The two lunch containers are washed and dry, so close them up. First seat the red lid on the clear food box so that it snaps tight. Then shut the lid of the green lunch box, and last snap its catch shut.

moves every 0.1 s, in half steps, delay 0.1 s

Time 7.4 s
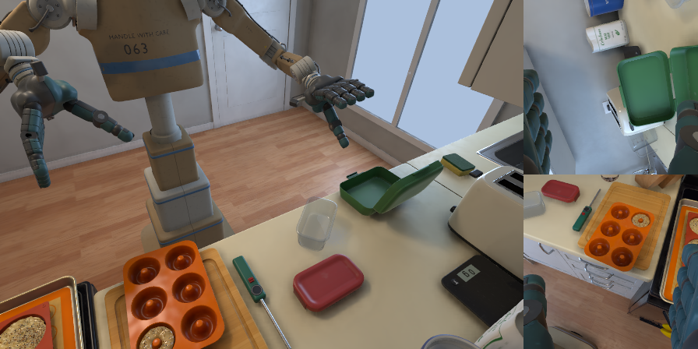C539 R402592383557569455437502422156t500404681i543593684m514593684r486593684l457593684e295590434 L563605446543527414509594533156t500597680i543407683m514407683r486407683l457407683e511597582

hold
L491486492500500507500
L484476480501498517500
L479466467504494527500
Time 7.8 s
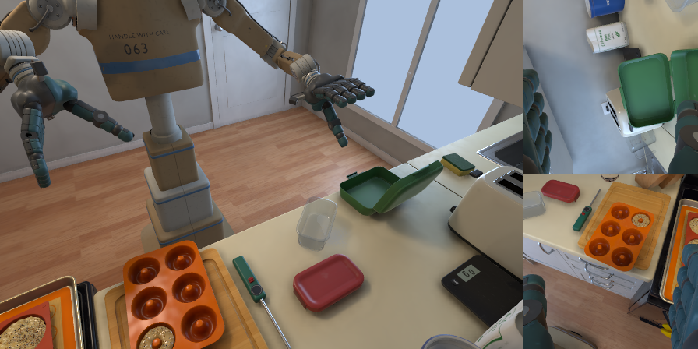C539 R402592384557569455437502422156t500404681i543593684m514593684r486593684l457593684e296590434 L562603444542530414502594534156t500597680i543407683m514407683r486407683l457407683e513597579

L474460459504494534500
L471456457505494537500
L473458458505494537500
L473456458503494535500
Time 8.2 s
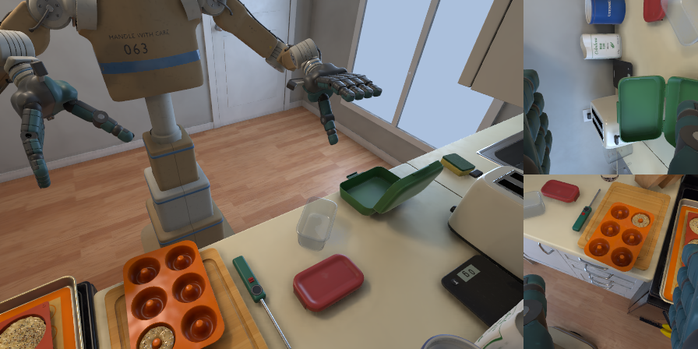C539 R402592383557569455437502422156t500404681i543593684m514593684r486593684l457593684e296590434 L557596434536543418475590536156t500597680i543407683m514407683r486407683l457407683e519596565

L473456458503494535500
L473458458505494537500
L473458458505494537500
L474458456503494535500
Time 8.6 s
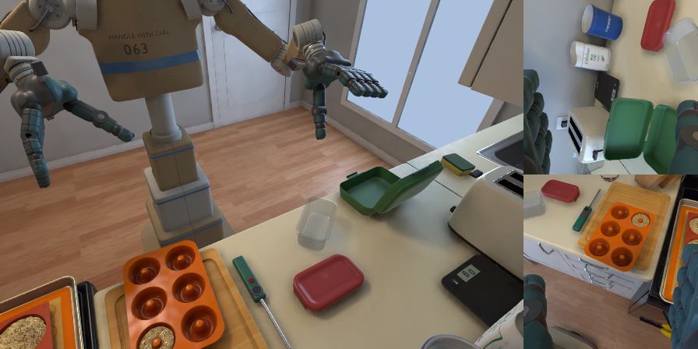C539 R402592383557569455437502422156t500404681i543593684m514593684r486593684l457593684e295590434 L551587424527555421450578537156t500597680i543407683m514407683r486407683l457407683e523594547

L474460456503494535500
L473460458505494537500
L473458458505494537500
L474458459504494534500
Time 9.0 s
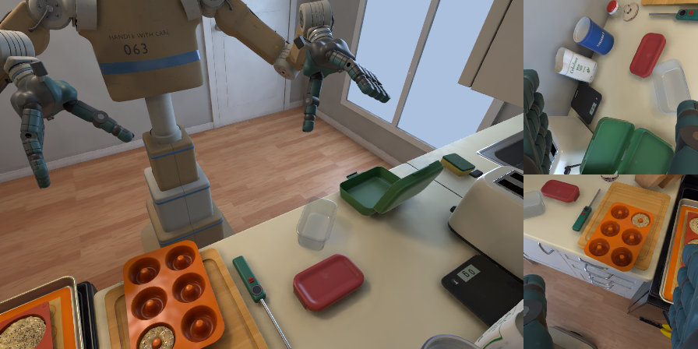C539 R401592383557569455437502422156t500404681i543593684m514593684r486593684l457593684e295589434 L545579414515563424428560536156t500597680i543407683m514407683r486407683l457407683e525588528

L474460459504494534500
L474460459503494535500
L474460459503494535500
L474462459503494535500
